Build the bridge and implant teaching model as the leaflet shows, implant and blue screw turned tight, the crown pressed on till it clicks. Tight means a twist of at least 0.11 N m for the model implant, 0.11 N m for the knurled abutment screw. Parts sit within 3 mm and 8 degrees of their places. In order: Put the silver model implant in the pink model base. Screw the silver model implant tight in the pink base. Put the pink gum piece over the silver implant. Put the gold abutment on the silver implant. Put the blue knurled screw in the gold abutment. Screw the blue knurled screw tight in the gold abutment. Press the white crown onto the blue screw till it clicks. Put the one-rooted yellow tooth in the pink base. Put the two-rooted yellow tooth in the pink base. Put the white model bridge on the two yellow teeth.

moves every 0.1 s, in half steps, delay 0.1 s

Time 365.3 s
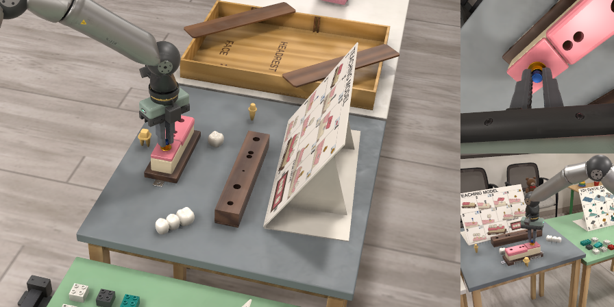C538 R473782616500600500589500545012e397677597

R500502500500608500500e489512525
R500502500500608500500
R500502500500606500500
R500502500500606500500
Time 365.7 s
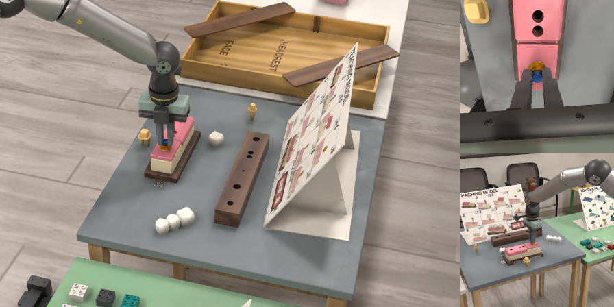C538 R473782616500600500594500465012e394680603

R500502500500608500500
R500502500498608500500
R500502500500600502500
R500502500500562500500
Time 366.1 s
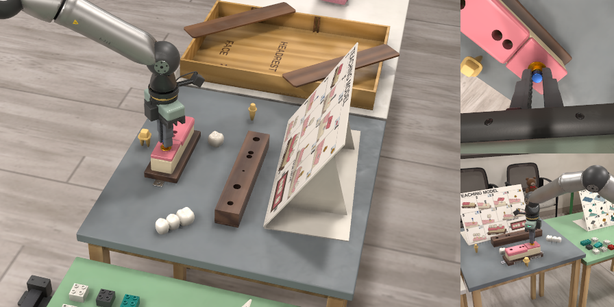C538 R473782616500600500540500408012e391684609

hold
R500502500500504500500
hold
hold
